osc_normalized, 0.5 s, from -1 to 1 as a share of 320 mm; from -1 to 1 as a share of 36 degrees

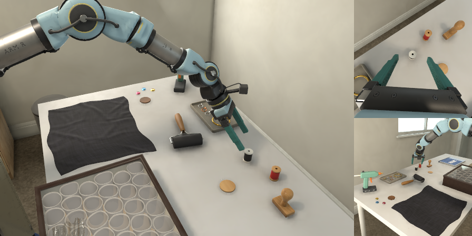R 613 -800 92, 2 -57 -82, -100 -5 1, 80. Camera -139 -865 693, 76 29 -59, 36 -93 0

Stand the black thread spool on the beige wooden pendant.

[-0.001, -0.008, -0.032, 0.000, 0.000, 0.000, -0.35]
